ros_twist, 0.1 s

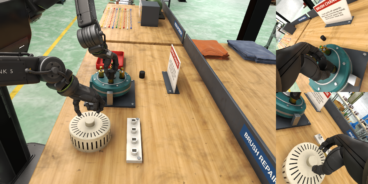R 506 -174 999, 0 0 -100, 82 58 0, 46, tips 12 10 104, 20 68 105, 6 69 105, -9 33 56, -18 32 50. L 506 69 1015, 0 0 -100, -33 -94 0, 28, tips 12 -18 104, 20 -58 105, 5 -58 105, -8 -34 55, -18 -33 50. Base. Camera 731 -655 1435, -12 82 -56, 98 19 7

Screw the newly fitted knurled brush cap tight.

right_twist: {linear: {x: 0.000, y: 0.000, z: 0.000}, angular: {x: 0.00, y: 0.00, z: 0.00}}
right_gripper: {position: 0.046}
right_thumb: {thumb_x: 0.000, thumb_y: 0.000, thumb_z: 0.000}
right_index: {index_x: 0.000, index_y: 0.000, index_z: 0.000}
right_middle: {middle_x: 0.000, middle_y: 0.000, middle_z: 0.000}
right_ring: {ring_x: 0.000, ring_y: 0.000, ring_z: 0.000}
right_little: {little_x: 0.000, little_y: 0.000, little_z: 0.000}
left_twist: {linear: {x: 0.000, y: 0.000, z: 0.000}, angular: {x: -0.01, y: 0.00, z: -1.36}}
left_gripper: {position: 0.010}
left_thumb: {thumb_x: 0.009, thumb_y: -0.089, thumb_z: -0.024}
left_index: {index_x: -0.005, index_y: 0.041, index_z: -0.010}
left_middle: {middle_x: 0.000, middle_y: 0.039, middle_z: -0.015}
left_ring: {ring_x: 0.001, ring_y: 0.000, ring_z: -0.020}
left_little: {little_x: -0.003, little_y: 0.000, little_z: -0.017}
cmd_vel: {linear: {x: 0.000, y: 0.000}, angular: {z: 0.00}}
